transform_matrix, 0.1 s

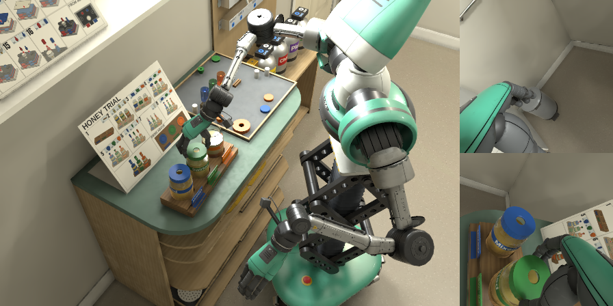R 521 -36 948, 0 0 -100, 93 36 0, 64, tips 14 7 124, 24 87 125, 7 86 125, -10 42 56, -21 40 52. L 350 454 970, -1 1 -100, -82 -57 0, 96, tips 15 12 123, 21 -106 124, 4 -106 125, -12 -107 122, -28 -104 102. Base. Camera 448 1001 2083, -3 -67 -74, -100 5 -1
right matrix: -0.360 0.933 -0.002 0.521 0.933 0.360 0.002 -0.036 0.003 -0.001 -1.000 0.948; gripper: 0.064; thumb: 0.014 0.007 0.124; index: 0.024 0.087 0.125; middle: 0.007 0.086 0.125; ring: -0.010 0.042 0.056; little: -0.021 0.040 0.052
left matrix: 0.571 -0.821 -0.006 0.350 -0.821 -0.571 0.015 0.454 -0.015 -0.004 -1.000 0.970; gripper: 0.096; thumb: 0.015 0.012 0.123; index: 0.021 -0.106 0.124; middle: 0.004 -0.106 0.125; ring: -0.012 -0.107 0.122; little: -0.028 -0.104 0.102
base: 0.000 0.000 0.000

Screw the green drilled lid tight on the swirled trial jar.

right matrix: -0.038 0.999 0.004 0.524 0.999 0.038 -0.005 -0.035 -0.005 0.003 -1.000 0.946; gripper: 0.049; thumb: 0.018 0.039 0.119; index: 0.022 0.072 0.124; middle: 0.006 0.071 0.122; ring: -0.010 0.043 0.055; little: -0.021 0.041 0.051
left matrix: 0.571 -0.821 -0.006 0.350 -0.821 -0.571 0.014 0.454 -0.015 -0.003 -1.000 0.970
